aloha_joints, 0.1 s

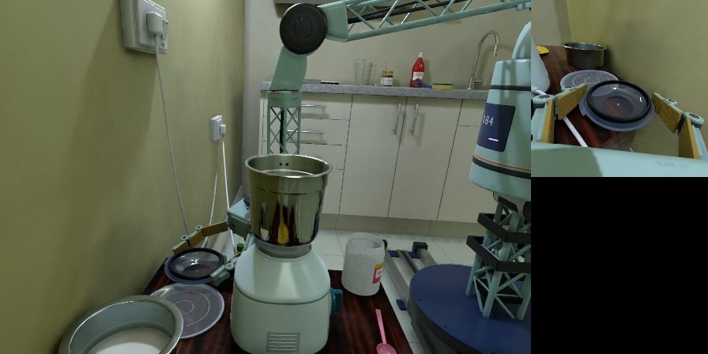R joints 2 97 85 129 74 -2, 903 230 24, 61 73 -29, 77 -64 0, 151. Torso joints 152. Camera 701 918 474, 5 -95 -29, -100 -7 4
[0.027, 1.695, 1.484, 2.249, 1.295, -0.027, 0.86, 0.152]

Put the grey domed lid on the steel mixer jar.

[0.027, 1.696, 1.483, 2.249, 1.296, -0.028, 0.77, 0.152]
